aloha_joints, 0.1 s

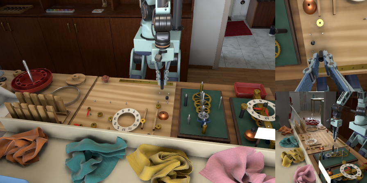R joints -29 21 -16 123 9 38 -3, 411 102 96, 0 0 -100, 17 -99 0, 14. Torso joints 312. Base. Camera 1243 196 681, -77 -20 -61, -21 98 -6
[-0.508, 0.360, -0.278, 2.141, 0.155, 0.662, -0.050, 0.10, 0.312, 0.000, 0.000, 0.000]

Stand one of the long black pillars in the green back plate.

[-0.576, 0.342, -0.272, 2.043, 0.129, 0.776, 0.045, 0.06, 0.312, 0.000, 0.000, 0.000]
